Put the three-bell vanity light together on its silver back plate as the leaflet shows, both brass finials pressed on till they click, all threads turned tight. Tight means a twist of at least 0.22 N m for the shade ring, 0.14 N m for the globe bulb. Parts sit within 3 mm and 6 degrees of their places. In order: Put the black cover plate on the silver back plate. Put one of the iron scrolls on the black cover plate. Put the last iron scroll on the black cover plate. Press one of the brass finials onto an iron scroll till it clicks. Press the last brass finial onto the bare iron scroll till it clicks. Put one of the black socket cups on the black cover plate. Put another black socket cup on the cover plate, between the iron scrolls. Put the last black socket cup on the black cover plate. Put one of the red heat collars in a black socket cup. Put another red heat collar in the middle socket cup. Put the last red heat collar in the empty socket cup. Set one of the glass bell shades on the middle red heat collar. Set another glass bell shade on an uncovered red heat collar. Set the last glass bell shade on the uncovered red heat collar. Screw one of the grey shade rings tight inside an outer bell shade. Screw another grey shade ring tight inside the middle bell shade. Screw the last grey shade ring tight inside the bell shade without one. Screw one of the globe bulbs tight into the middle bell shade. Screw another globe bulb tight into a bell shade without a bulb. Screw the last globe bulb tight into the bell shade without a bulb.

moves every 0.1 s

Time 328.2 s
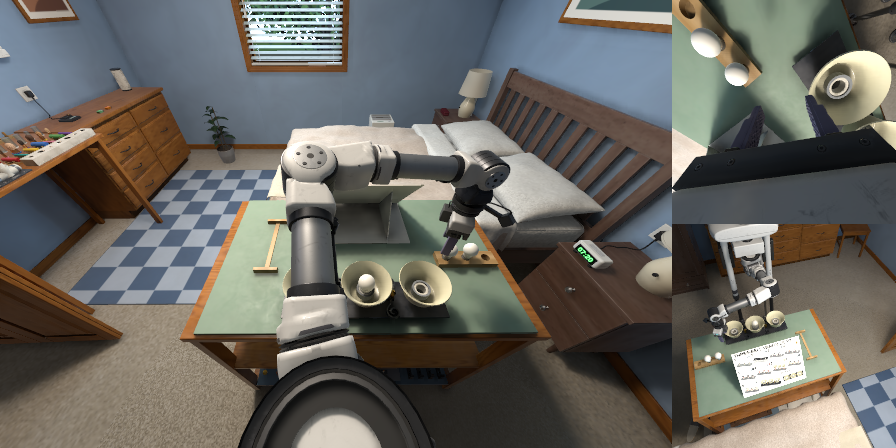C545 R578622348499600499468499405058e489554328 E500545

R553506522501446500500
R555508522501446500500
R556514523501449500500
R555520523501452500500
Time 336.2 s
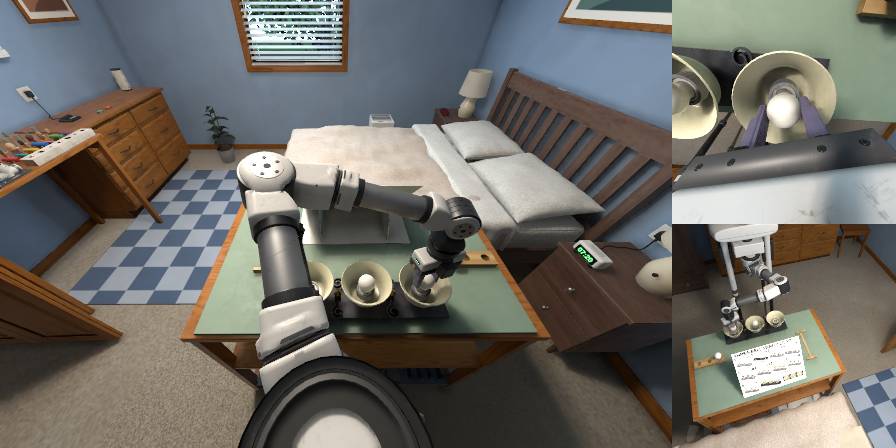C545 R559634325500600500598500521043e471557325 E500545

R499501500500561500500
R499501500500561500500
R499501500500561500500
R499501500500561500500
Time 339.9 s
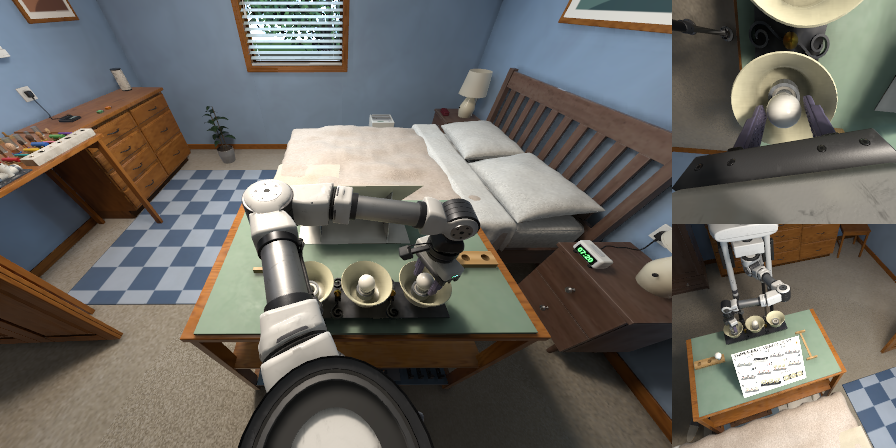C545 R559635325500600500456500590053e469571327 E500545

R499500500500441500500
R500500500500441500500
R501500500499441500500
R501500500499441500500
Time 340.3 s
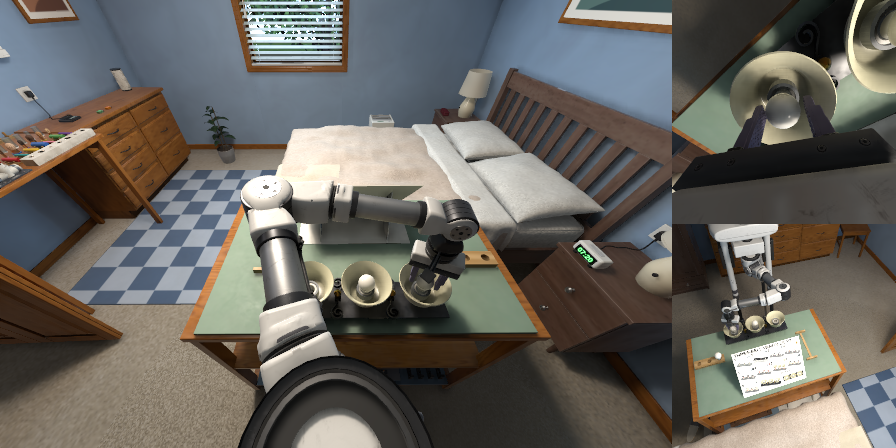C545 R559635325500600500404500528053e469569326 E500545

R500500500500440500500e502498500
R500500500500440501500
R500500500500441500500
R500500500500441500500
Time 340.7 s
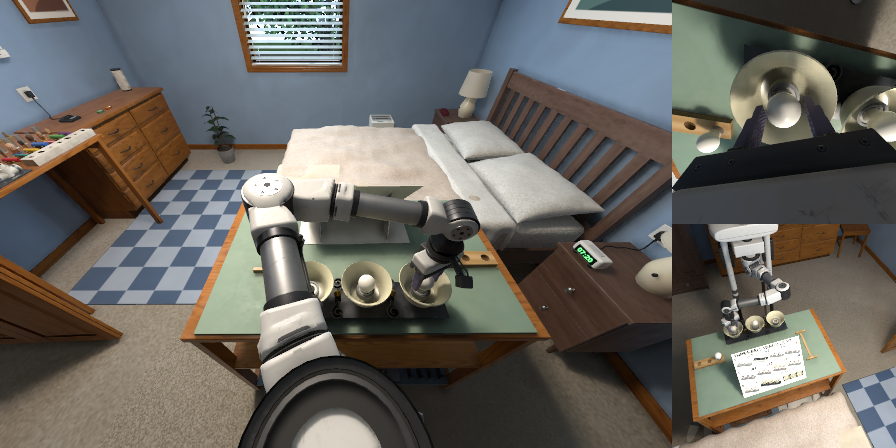C545 R559635325500600500415500448053e470567326 E500545

R499500500500441500500
R500500500500441500500
R500500500500441500500
R500500500500441500500
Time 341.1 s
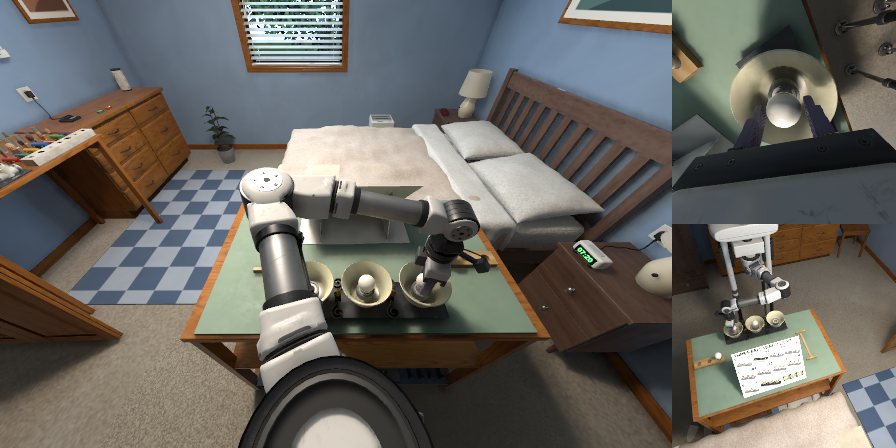C545 R559636325500600500481500402053e470564326 E500545

R500499500500441500500
R500499500500441500500
R500500500500441500500
R500500500500441500500e501495499
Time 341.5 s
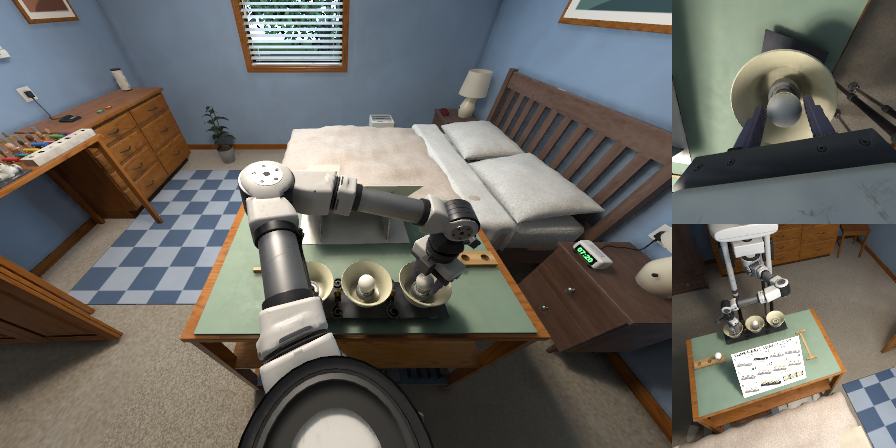C545 R559635325500600500560500420053e470561325 E500545

R500500500500441500500
R500500500500440500500
R500500500500442500500
R500500500500460500500
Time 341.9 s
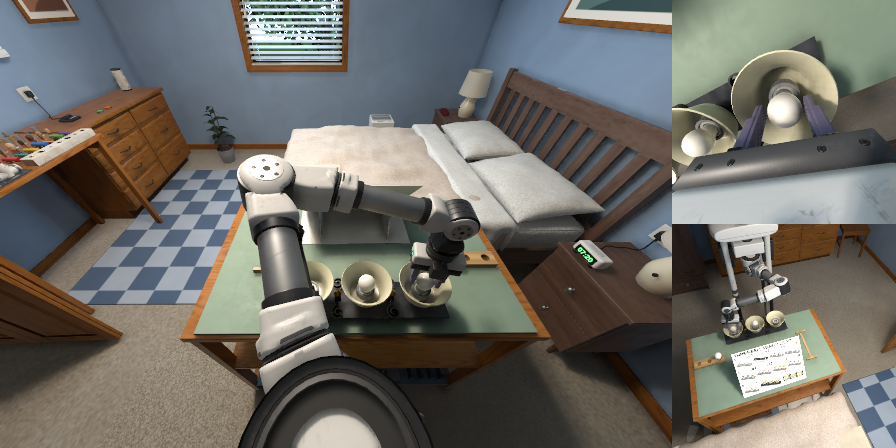C545 R559635325500600500600500490053e471558325 E500545

R500500500500482500500
hold
hold
R500500500500500500493
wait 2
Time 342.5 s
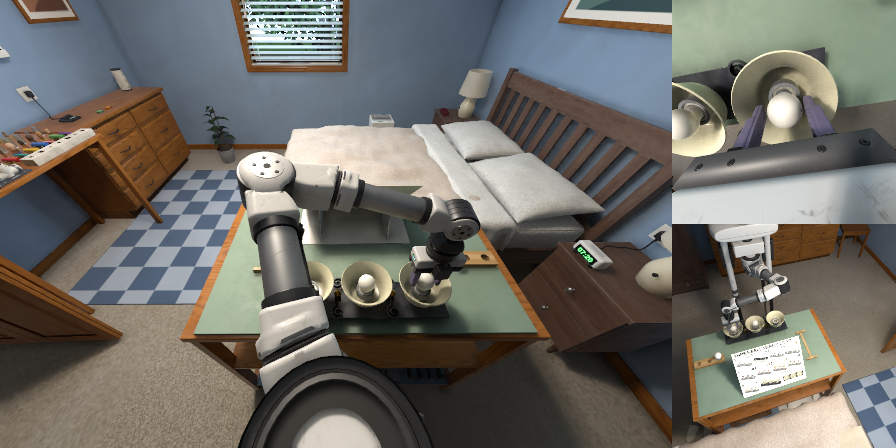C545 R559635325500600500600500507053e471557325 E500545

hold
R500500500500500500493
R500500500500500500493
hold
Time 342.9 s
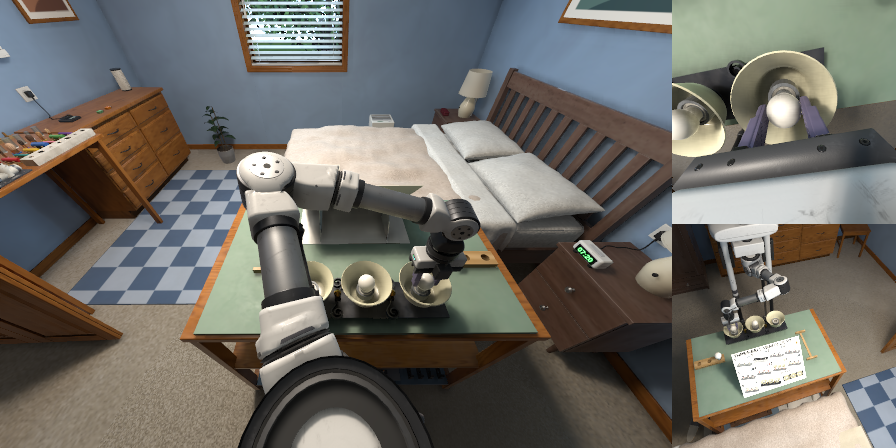C545 R559635325500600500600500506043e471557325 E500545

hold
R499500500500502500493
R499500500500519500504
R499500500500541500500
R499500500500555500500
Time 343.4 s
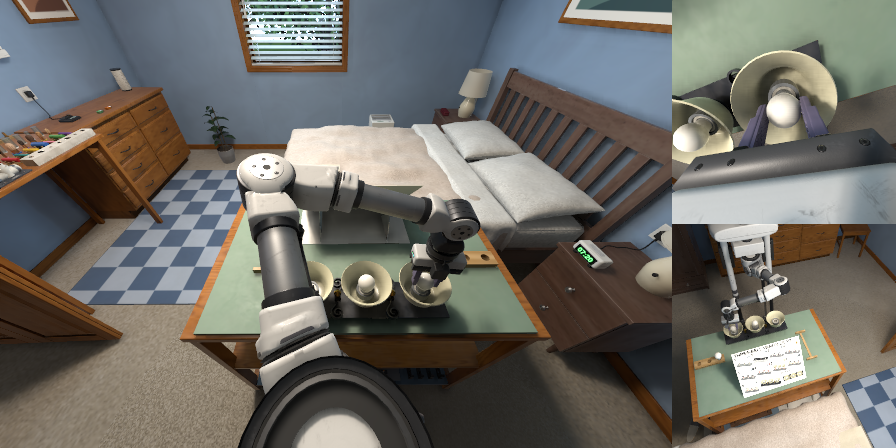C545 R559635325500600500598500480043e471558325 E500545

R499500500500559500500
R499500500500560500500
R499500500500560500500
R499500500500560500500
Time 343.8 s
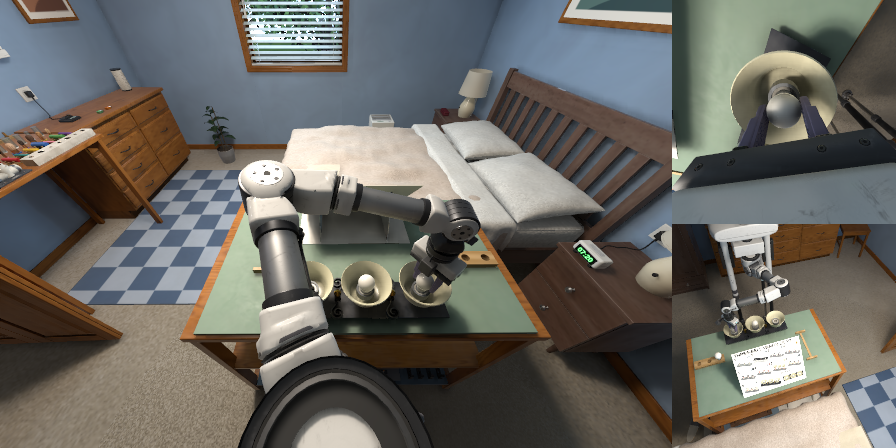C545 R559635325500600500552500414043e470561326 E500545

R499500500500560500500
R499500500500560500500
R499500500500560500500
R499500500500560500500
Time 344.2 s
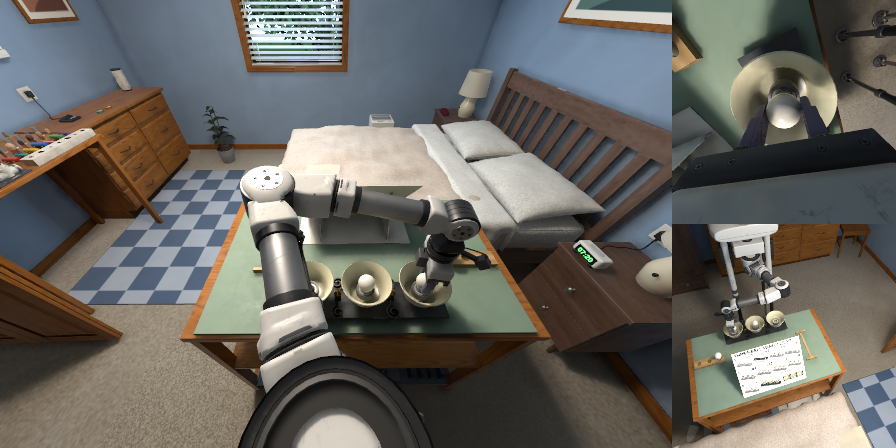C545 R559635325500600500471500404043e470564326 E500545

R499500501500560500500
R499500501500560500500
R499500501500560499500
R499500501500560499500e497510500
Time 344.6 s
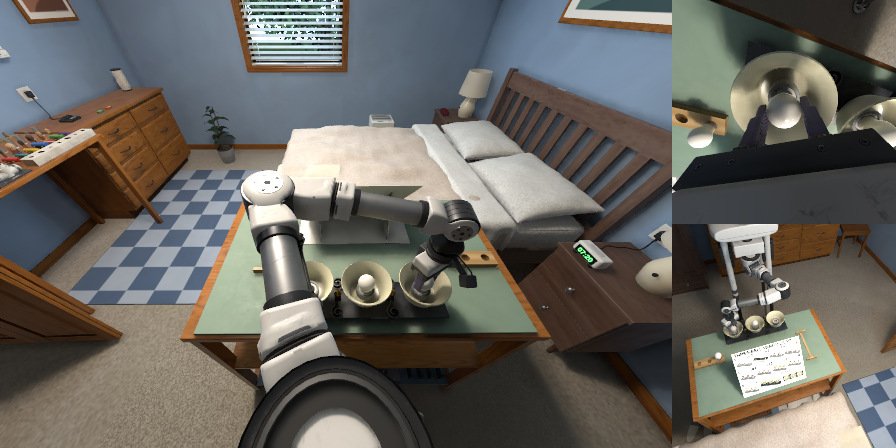C545 R559636325500600500410500457043e470567326 E500545

R499500501500560500500
R499500501500560500500
R499500501500560499500
R499500501500560499500
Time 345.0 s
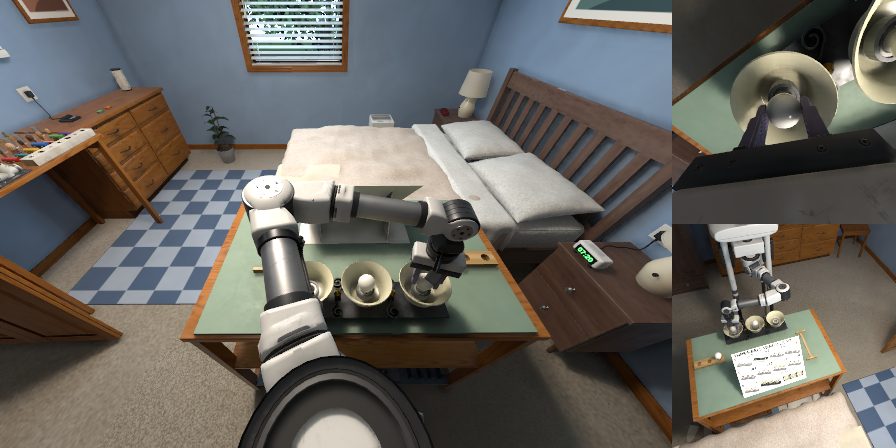C545 R559635325500600500404500528043e469569327 E500545

R499500501500560499500
R499500501500560499500
R499500500500559499500
R499500500500542500500
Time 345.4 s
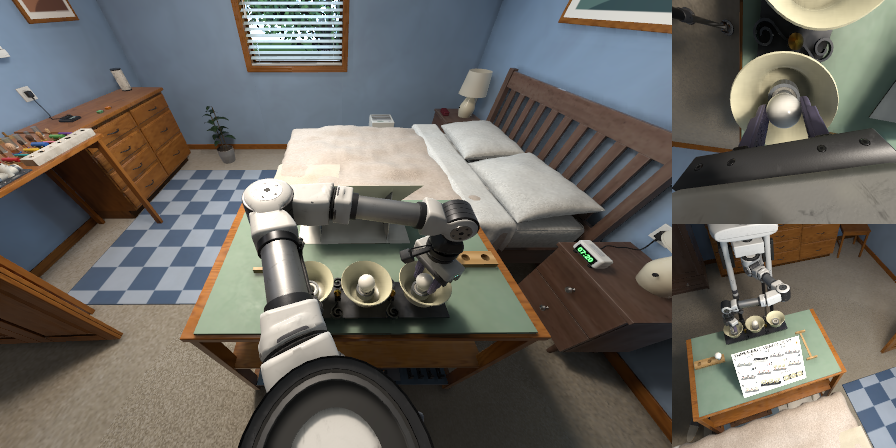C545 R559636325500600500466500594043e469571327 E500545

R499500500500519500500
hold
hold
R500500500
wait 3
R500500500500500500510
hold
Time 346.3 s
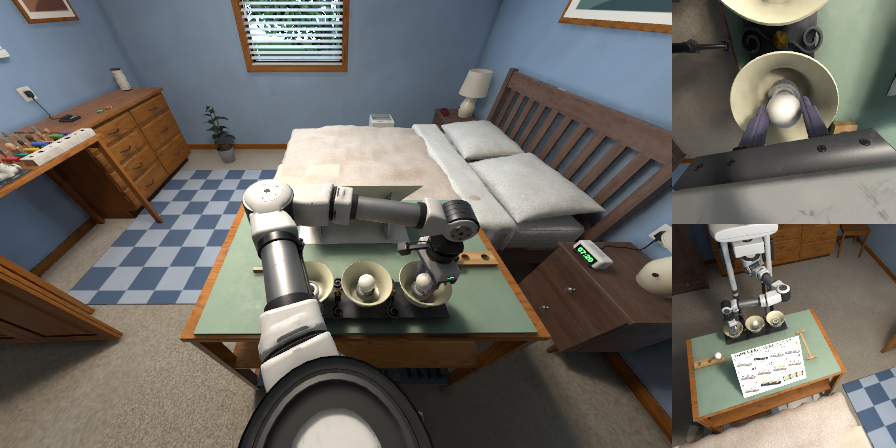C545 R559636325500600500482500598043e469571327 E500545

hold
hold
hold
hold
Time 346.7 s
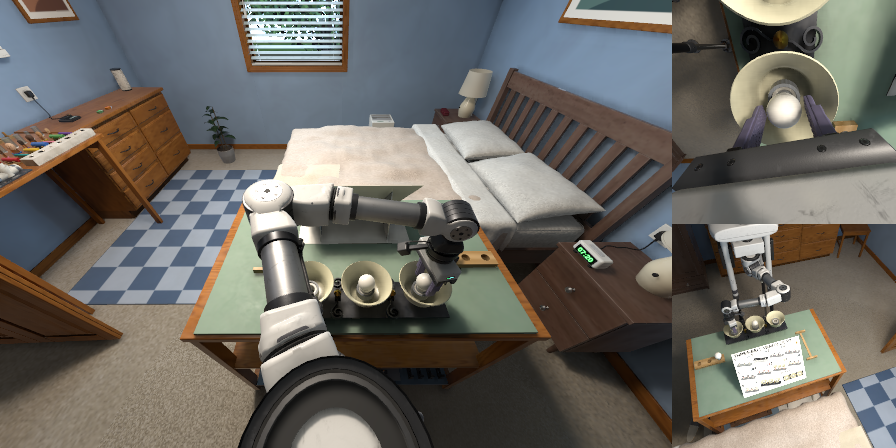C545 R559636325500600500482500598053e469571327 E500545

R500500500500495500500
R499500500500475500500
R499500500500455500500
R500500500500444500500
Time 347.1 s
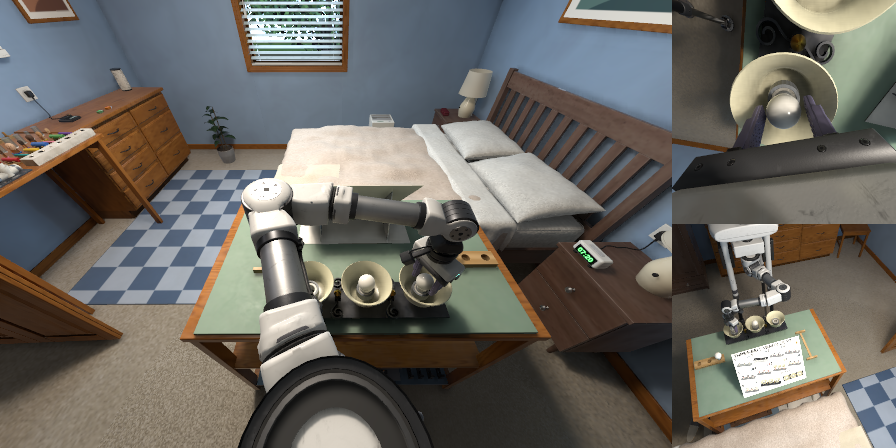C545 R559636325500600500443500582053e469571326 E500545

R500500500499441500500
R500500500499441500500
R500500501500441500500
R500500500500441501500
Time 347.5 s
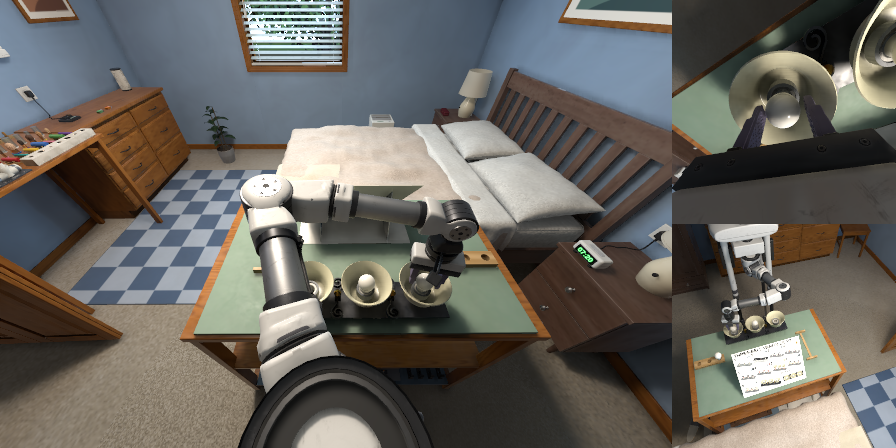C545 R559636325500600500401500514053e469568326 E500545

R500500500500441500500
R500500500500441500500e501498500
R500499500500441500500
R500499500500441500500
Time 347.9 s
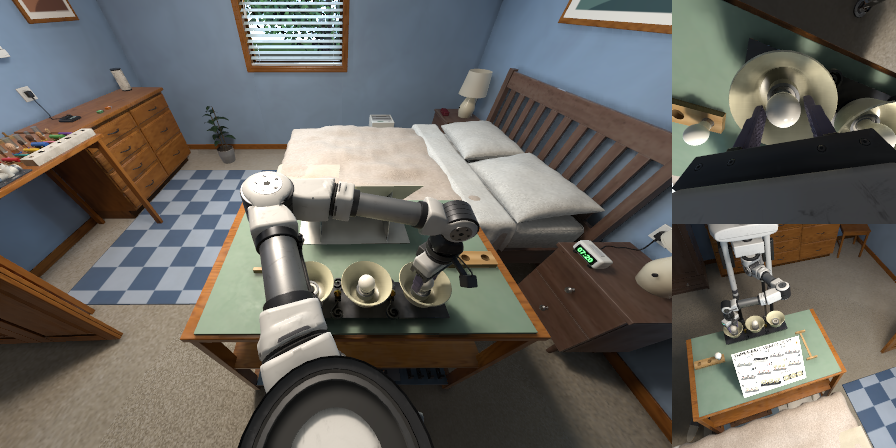C545 R559636325500600500423500436053e470567326 E500545

R500500500500441500500
R500500500500441500500
R500500500500441500500
R500500500500441500500
